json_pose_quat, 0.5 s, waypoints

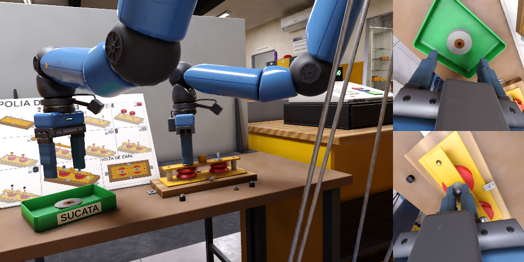R 488 -87 79, -2 0 -100, 69 -72 -1, 13. L 577 205 105, 0 0 -100, 37 -93 0, 70. Base. Camera -65 460 245, 68 -72 -12, -73 -68 -5
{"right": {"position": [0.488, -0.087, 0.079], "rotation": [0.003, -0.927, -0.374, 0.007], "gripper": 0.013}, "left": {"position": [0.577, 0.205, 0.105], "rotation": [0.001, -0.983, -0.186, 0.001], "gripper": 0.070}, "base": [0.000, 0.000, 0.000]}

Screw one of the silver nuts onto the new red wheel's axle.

{"right": {"position": [0.496, -0.085, 0.078], "rotation": [0.000, -0.980, 0.198, -0.002], "gripper": 0.000}, "left": {"position": [0.579, 0.205, 0.103], "rotation": [0.001, -0.983, -0.186, 0.002]}, "base": [0.000, 0.000, 0.001]}
